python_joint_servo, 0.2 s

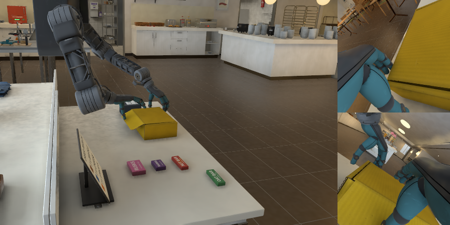R joints 19 28 -91 111 -50 -77 92, 340 17 97, 51 8 -86, 85 14 51, 96, tips 15 -14 122, 21 106 124, 4 106 126, -13 107 122. L joints 31 47 -66 101 36 -35 18, 487 134 70, 6 -6 -100, -77 64 -8, 80, tips 15 1 125, 21 -94 125, 4 -94 125, -13 -95 122. Torso joints 493. Base. Camera 199 -1589 636, 19 93 -32, 98 -19 4
right.servo_j([0.326, 0.488, -1.583, 1.939, -0.878, -1.351, 1.602])
right.gripper.move(0.096)
right.move_thumb(0.015, -0.014, 0.122)
right.move_index(0.021, 0.106, 0.124)
right.move_middle(0.004, 0.106, 0.126)
right.move_ring(-0.013, 0.107, 0.122)
left.servo_j([0.533, 0.820, -1.149, 1.756, 0.632, -0.606, 0.318])
left.gripper.move(0.080)
left.move_thumb(0.015, 0.001, 0.125)
left.move_index(0.021, -0.094, 0.125)
left.move_middle(0.004, -0.094, 0.125)
left.move_ring(-0.013, -0.095, 0.122)
torso.move(0.493)
base.move(0.000, 0.000, 0.000)

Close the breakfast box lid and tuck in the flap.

right.servo_j([0.333, 0.512, -1.573, 2.059, -0.781, -1.410, 1.511])
right.move_thumb(0.016, -0.018, 0.121)
left.servo_j([0.533, 0.821, -1.149, 1.757, 0.632, -0.607, 0.319])
left.move_thumb(0.015, 0.001, 0.124)
left.move_ring(-0.013, -0.094, 0.122)
